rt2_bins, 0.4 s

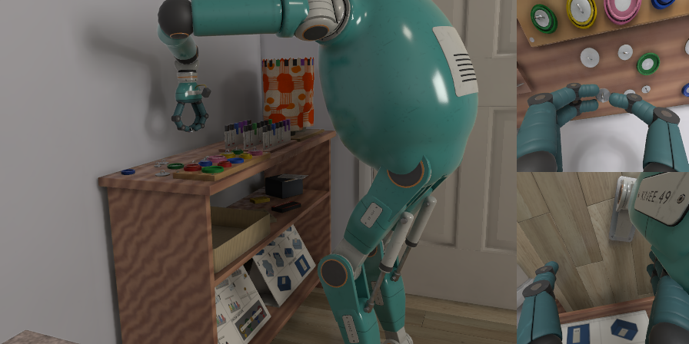R 107 -232 265, 0 1 -100, -3 100 1, 126, tips 0 -75 146, 12 74 147, -12 74 147. L 489 272 813, 0 0 -100, -1 100 0, 12, tips 0 17 129, 12 -13 131, -12 -13 131. Base. Camera -620 1323 995, 62 -76 -20, -78 -62 -3

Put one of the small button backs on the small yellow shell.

0 128 128 128 128 128 128 0 128 128 128 128 128 128 128 128 128 128 128 128 128 128 128 255 128 128 128 128 128 128 128 128 128 102 161 145
